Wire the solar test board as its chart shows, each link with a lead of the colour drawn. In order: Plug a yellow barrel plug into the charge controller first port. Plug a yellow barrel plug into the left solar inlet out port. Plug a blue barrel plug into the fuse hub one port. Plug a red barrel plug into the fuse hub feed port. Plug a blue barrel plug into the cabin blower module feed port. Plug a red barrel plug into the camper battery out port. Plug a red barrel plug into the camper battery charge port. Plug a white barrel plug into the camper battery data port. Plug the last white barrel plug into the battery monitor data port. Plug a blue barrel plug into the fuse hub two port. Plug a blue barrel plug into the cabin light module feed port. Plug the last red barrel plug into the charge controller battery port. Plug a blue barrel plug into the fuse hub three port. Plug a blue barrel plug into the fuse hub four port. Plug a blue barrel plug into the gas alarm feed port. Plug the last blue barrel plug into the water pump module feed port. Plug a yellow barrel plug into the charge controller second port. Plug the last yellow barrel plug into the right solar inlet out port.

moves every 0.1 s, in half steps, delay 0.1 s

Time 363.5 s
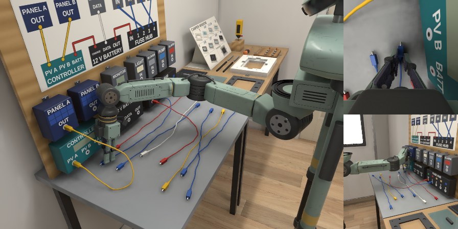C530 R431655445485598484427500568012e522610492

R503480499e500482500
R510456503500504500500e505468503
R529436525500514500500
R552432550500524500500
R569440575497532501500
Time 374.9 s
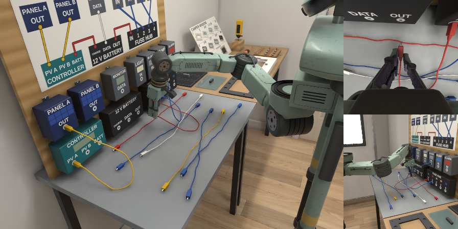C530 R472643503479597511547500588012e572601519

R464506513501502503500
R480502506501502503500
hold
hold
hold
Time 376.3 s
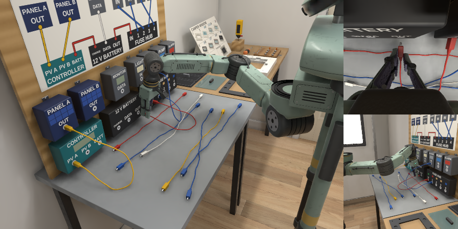C530 R465644506478597512550500587012e565601517

R486500508
R486500508
R488500509
R485500510
R483502509
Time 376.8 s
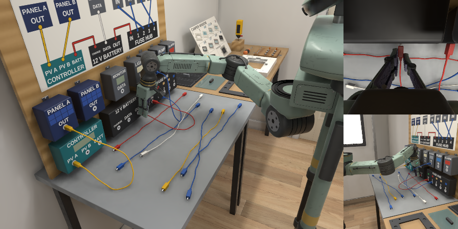C530 R462644508479597512550500587012e562602516

R483502509
R488502509
R491502507
R496502502
R503500499
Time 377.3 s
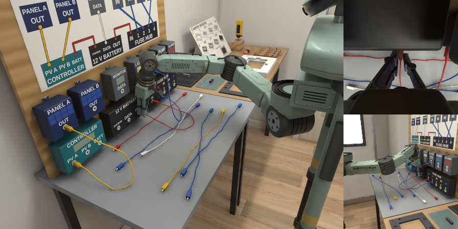C530 R461644508480597512550500587012e561602516

R504500498
Re504492500
hold
hold
R503500499500500500512
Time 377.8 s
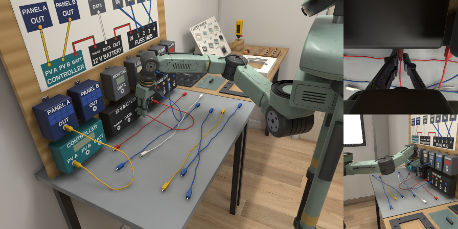C530 R461644508478597512550500587012e562601516

hold
hold
hold
R503498499
R515488490
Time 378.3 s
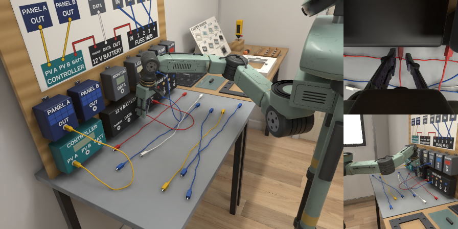C530 R461644508478597512550500587024e562601516

R530476481500498500500
R544466473501494498500
R556456466499488497500
R567440451500474493500e540468503
R572424438501458491500e538460499
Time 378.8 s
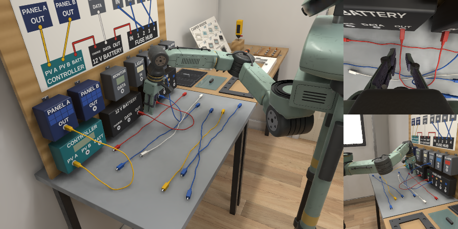C530 R470637502478597512546500589024e569599517

R558424427502448489500e515464495
R537436419503442488500e486470489
R493456411504440486500e444472480
R450478405506440487500e405478468
R420492400506440490500e380484456
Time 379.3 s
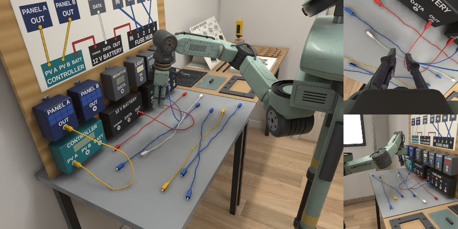C530 R480619480484599505494494600024e569589515

R408502405508442491500e377490445
R403520425507442492500e387502444
R399540451509440493500e404516447
R400564488509442496500e425532457
R403582514510444499500e441542467
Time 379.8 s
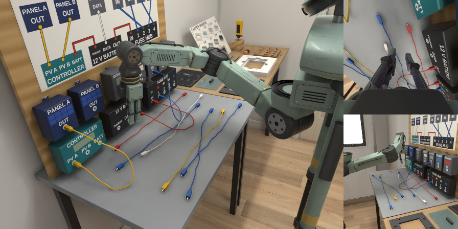C530 R454625461490599505442490581024e539588502

R420590524509452501500e457548479
R437586523509460501500e470542484
R464568513505476503500
R488544504502492504500
R500522504501498503500
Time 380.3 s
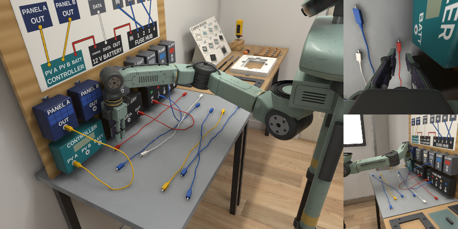C530 R438644465490599507418487556024e527599495

R501508503
hold
hold
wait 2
R500514500501498498500
R500526500499496497500
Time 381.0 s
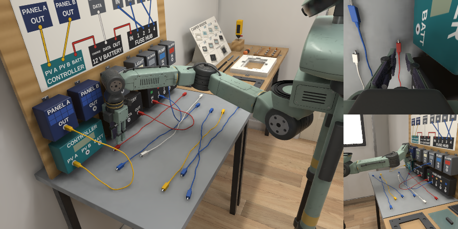C530 R438647465488599508418486555024e527601496

R500532500
R500532500
R501526498
R500520500
R500510500
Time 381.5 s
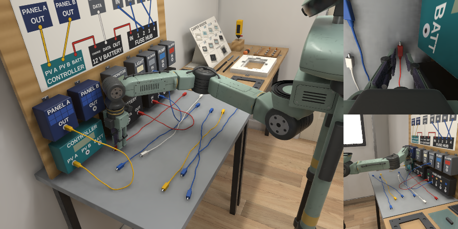C530 R438654465489599507417487554024e527605496

R500504500
R500502500500498500476
hold
hold
hold
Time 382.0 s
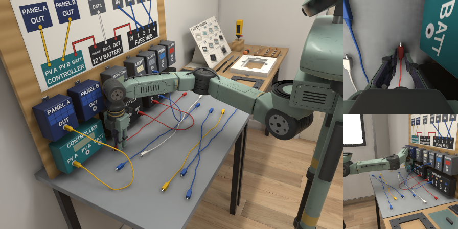C530 R438656465489599507416487553017e527606497

hold
hold
hold
hold
R511494493495500492500e499488497
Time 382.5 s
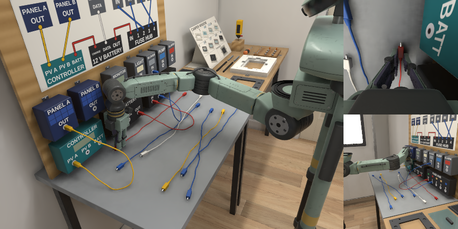C530 R438656465489599507416487553012e527606497

R520488486492500486500e492492493
R521494485490500485500e494502494
R519508488491500488512
R510510495495500492500
hold
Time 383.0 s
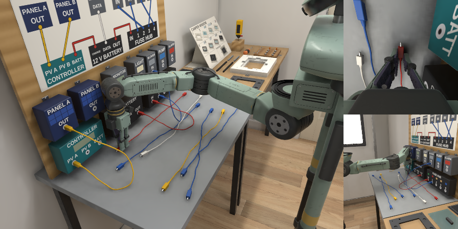C530 R442656463499600501416499554013e526606496

hold
R500500500
R502496501495500504500
R502492501488500509500
R502488504481500512500
